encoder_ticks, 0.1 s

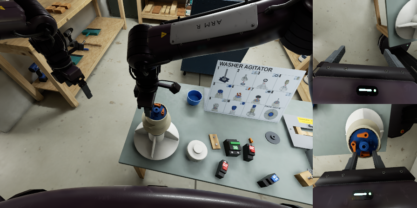R joints 115 2 -114 94 -65 23 -80, 436 48 1001, 0 0 -100, -99 13 0, 42. L joints 129 50 -138 96 -71 22 100, 502 339 1021, 0 0 -100, -50 -87 0, 110. Torso joints 762. Base. Camera 129 6 1463, 58 3 -81, 5 -100 0
3355,2070,752,3120,1307,2309,1137,42,3521,2618,473,3144,1242,2297,3181,110,762,0,0,2048

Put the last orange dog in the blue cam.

3358,2070,754,3122,1305,2311,1138,42,3521,2619,473,3145,1242,2297,3181,110,762,0,0,2048
